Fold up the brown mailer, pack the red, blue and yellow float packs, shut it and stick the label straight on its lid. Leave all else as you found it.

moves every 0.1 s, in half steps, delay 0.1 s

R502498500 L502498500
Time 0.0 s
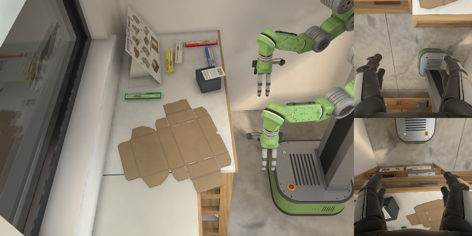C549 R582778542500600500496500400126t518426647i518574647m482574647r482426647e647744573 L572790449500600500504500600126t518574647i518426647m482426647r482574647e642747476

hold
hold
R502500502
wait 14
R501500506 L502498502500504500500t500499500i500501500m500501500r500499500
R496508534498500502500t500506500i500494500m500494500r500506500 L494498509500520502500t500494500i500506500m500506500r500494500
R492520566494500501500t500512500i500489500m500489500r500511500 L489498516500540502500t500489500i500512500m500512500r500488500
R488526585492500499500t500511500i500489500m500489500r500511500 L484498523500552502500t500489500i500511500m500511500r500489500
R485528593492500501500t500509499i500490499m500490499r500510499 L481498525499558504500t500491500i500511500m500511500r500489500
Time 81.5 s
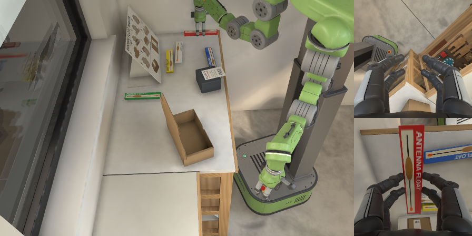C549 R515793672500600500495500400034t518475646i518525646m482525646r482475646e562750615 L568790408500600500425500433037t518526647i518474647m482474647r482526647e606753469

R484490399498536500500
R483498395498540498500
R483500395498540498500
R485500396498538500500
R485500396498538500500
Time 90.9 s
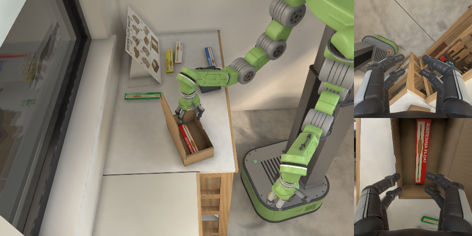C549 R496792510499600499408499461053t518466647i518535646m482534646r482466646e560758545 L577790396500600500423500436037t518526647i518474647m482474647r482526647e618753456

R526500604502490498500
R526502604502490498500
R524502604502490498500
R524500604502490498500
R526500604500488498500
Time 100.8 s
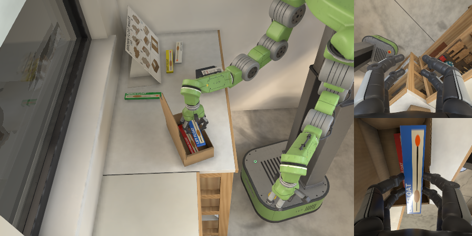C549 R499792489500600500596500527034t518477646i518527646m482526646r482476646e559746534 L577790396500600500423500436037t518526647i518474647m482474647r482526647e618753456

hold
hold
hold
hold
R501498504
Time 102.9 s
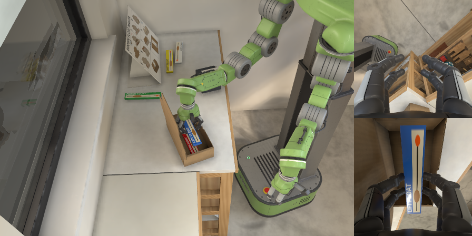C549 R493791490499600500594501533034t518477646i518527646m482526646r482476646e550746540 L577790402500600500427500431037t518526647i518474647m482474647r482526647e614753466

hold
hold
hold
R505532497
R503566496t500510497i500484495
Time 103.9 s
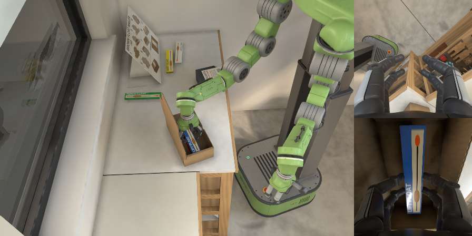C549 R492810490500600501594500533034t518477646i518527646m482526646r482476646e551753540 L576790403500600500427500432037t518526647i518474647m482474647r482526647e614753466

Rt500499500i500501500m500501500r500499500
Rt500499500i500501500m500501500r500499500
Rt500498500i500501500m500501500r500499500
Rt500498500i500502500m500502500r500498500
Rt500496500i500504500m500504500r500496500
hold
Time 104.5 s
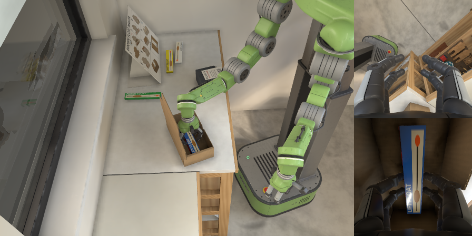C549 R493813490500600500594500533040t518473646i518529646m482529646r482473646e551755541 L576790403500600500427500432037t518526647i518474647m482474647r482526647e614753466

Rt500497500i500502500m500501500r500497500
Rt500498500i500499500r500498500
Ri500499500r500498500
Rt500499500
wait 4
R501498504
hold
hold
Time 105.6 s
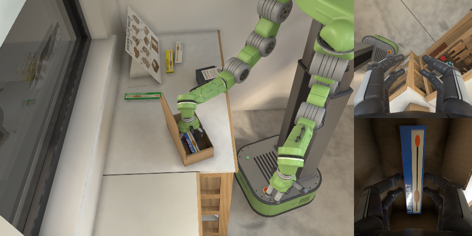C549 R493813491500600500594500533047t518469646i518531646m482531646r482469646e551755541 L576790403500600500427500432037t518526647i518474647m482474647r482526647e614753466

hold
R499462504
R497424508t500497500i500503500m500503500r500497500
R496404513498502500500
R498408524
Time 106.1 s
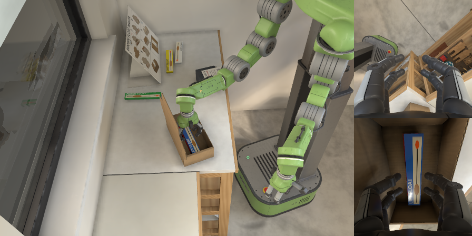C549 R492800492499600499595501532051t518467646i518533646m482533646r482467646e551750541 L576790403500600500427500432037t518526647i518474647m482474647r482526647e614753466

R492438557500504498500
R485474591502506498500
R481494606502506498500
R480498610500506498500
R482500611500506498500
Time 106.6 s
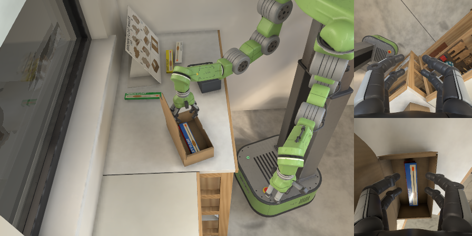C549 R488792514500600499596500528052t518466646i518534646m482534646r482466646e552749553 L576790403500600500427500432037t518526647i518474647m482474647r482526647e614753466

R482502609502508500500
R482502609502508500500
R482500609502506498500
R482500607502506498500
R481502606502508500500
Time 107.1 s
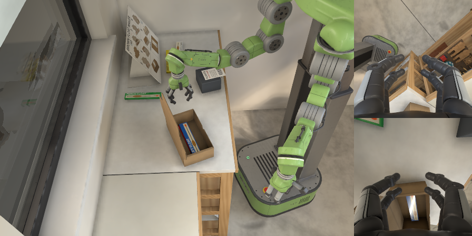C549 R482792543500600499598500521052t518466646i518534646m482534646r482466646e554750565 L577790403500600500427500432037t518526647i518474647m482474647r482526647e614753466

R480500608500508500500
R482500609500506500500
R482500607502506500500
R482500607502506500500
R481500606502506500500
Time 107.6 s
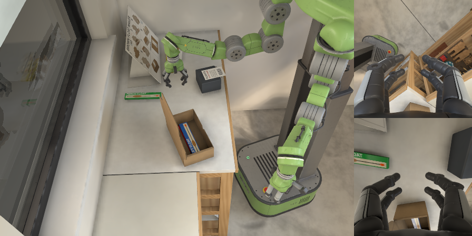C549 R477792570500600499599500515052t518466646i518534646m482534646r482466646e552750574 L576790403500600500427500432037t518526647i518474647m482474647r482526647e614753466

R481500604502508500500
R483500605502508500500
R482500607502506502500
R482500607502506502500
R483500605502508500500
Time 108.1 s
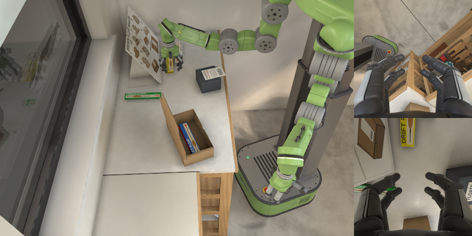C549 R472793602500600499600500508052t518466646i518534646m482534646r482466646e545747587 L576790403500600500427500432037t518526647i518474647m482474647r482526647e614753466

R482500598500508500500
R483500592502506502500
R487498581502504502500
R490498563502504500500
R496498534
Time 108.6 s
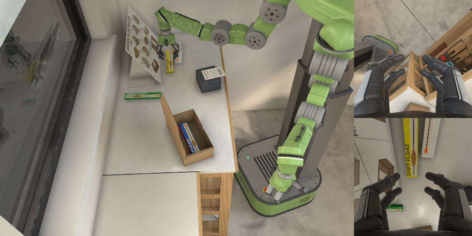C549 R467793624501600499600499503052t518466646i518534646m482534646r482466646e539743597 L576790404500600500427500432037t518526647i518474647m482474647r482526647e614753466

R500498510
hold
hold
hold
hold
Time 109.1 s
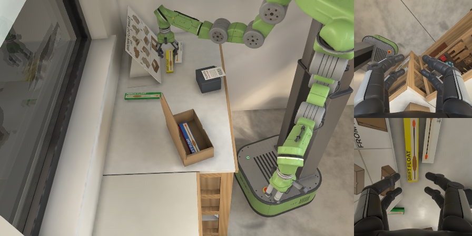C549 R467793627501600500600499503052t518466646i518534646m482534646r482466646e538742599 L576790403500600500427500432037t518526647i518474647m482474647r482526647e614753466

R502498498
R503498496
hold
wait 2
R501532504500500502500
R498568510
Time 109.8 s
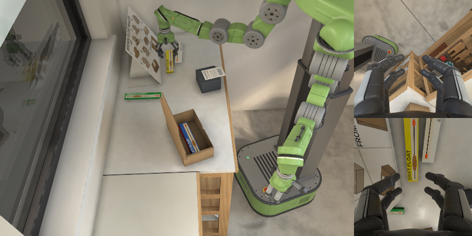C549 R467794626500600500600500503052t518466646i518534646m482534646r482466646e538743599 L576790403500600500427500432037t518526647i518474647m482474647r482526647e614753466

R498586510
R501586508500502502500
R501568504
R502544500
R502522498i500500501
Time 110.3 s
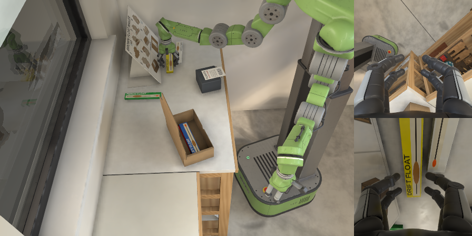C549 R466814628500600499600500502052t518466646i518534646m482534646r482466646e538750600 L576790404500600500427500432037t518526647i518474647m482474647r482526647e614753466

Rt500505500i500499502m500495500r500505500
Ri500496501
Rt500505500
Rt500505500i500495500m500496500r500504500
Rt500505500i500495500m500496500r500504500
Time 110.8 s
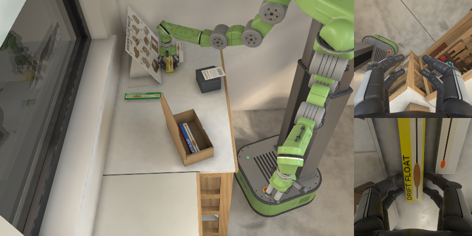C549 R466817628500600500600500502043t518471646i518530646m482530646r482470646e538751599 L576790403500600500427500432037t518526647i518474647m482474647r482526647e613753466

Rt500505500i500495500m500496500r500504500
Rt500499500i500499500m500499500r500504500
Rt500499500m500501500r500504500
Rt500504499i500495499m500495499
Rt500510498i500488497m500488497r500510497
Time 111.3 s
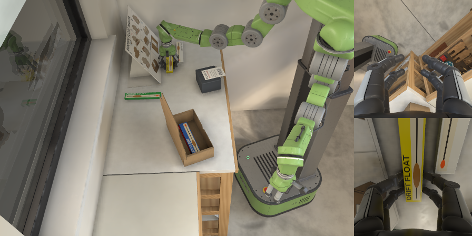C549 R466817628500600500600500502039t518473647i518528647m482528647r482474647e538751599 L576790403500600500427500432037t518526647i518474647m482474647r482526647e613753466

Rt500513496i500482495m500482495r500516495
Ri500482495r500516495
Ri500483495
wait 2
R502462500
R502422500
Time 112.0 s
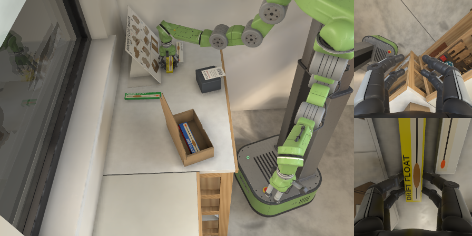C549 R466816628500600500600500502034t518476646i518526646m482526646r482476646e538750599 L576790403500600500427500432037t518526647i518474647m482474647r482526647e614753466

R504400501
R505400493
R509420461500498498500
R517450428500494498500
R522476404500492498500
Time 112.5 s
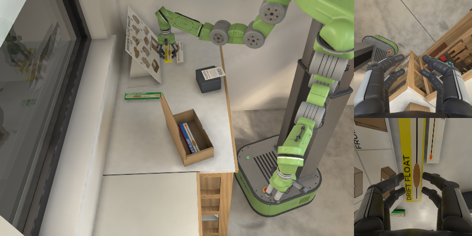C549 R467793623499600500600501503034t518476646i518526646m482526646r482476646e540744595 L576790404500600500427500432037t518526647i518474647m482474647r482526647e614753466

R521492394498494498500e527502452 Le498502500
R522500392498494498500
R523500394498494500500
R523500394498494500500
R521498394500492498500
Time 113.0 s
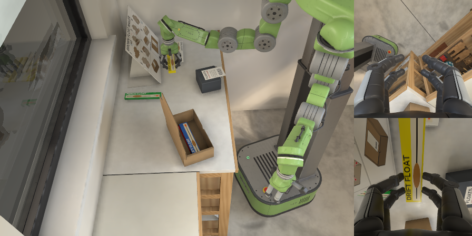C549 R473792595499600500600501509034t518476646i518526646m482526646r482476646e549747583 L576790403500600500427500432037t518526647i518474647m482474647r482526647e613753466

R521500394498492498500
R523502394498494500500
R523500396498494500500
R523500396498492500500
R523500396498492500500
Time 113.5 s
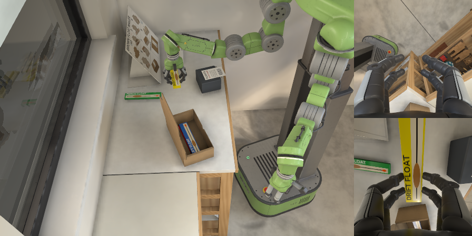C549 R478792569499600500599501515034t518476646i518526646m482526646r482476646e553749574 L576790403500600500427500432037t518526647i518474647m482474647r482526647e613753466

R521500396500494500500
R521500398500494500500
R521500396498494500500
R523498396498494500500
R523498398498492500500
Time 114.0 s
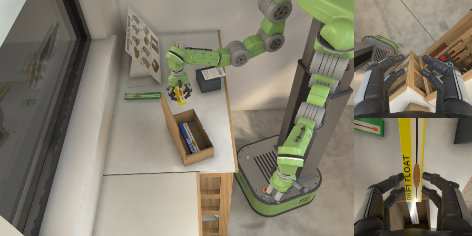C549 R483792540499600501598501521034t518476646i518526646m482526646r482476646e554751564 L576790403500600500427500432037t518526647i518474647m482474647r482526647e613753466

R523500398498492500500
R523500398498494500500
R521500398498494500500
R521498398498494500500
R522498404498494502500
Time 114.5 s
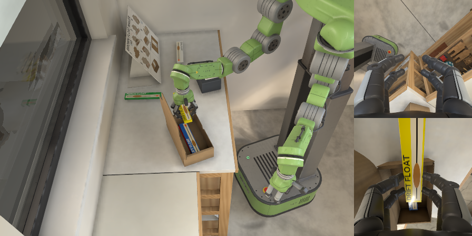C549 R489793511500600501596500527034t518476646i518526646m482526646r482476646e552749551 L576790403500600500427500432037t518526647i518474647m482474647r482526647e613753466

R521498410498494502500
R516498424498494502500
R513498439
R508498469498498500500
R503498492
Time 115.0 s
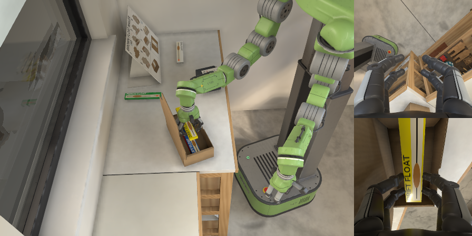C549 R494793487499600501595500532034t518476646i518526646m482526646r482476646e550746538 L576790403500600500427500432037t518526647i518474647m482474647r482526647e614753466

hold
hold
hold
hold
R499500504
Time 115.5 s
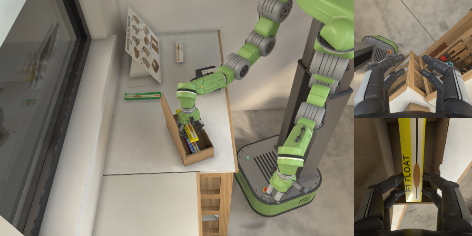C549 R494793486500600500595500533034t518476646i518526646m482526646r482476646e550746537 L576790403500600500427500432037t518526647i518474647m482474647r482526647e614753466

R499500506
hold
hold
hold
R510520481
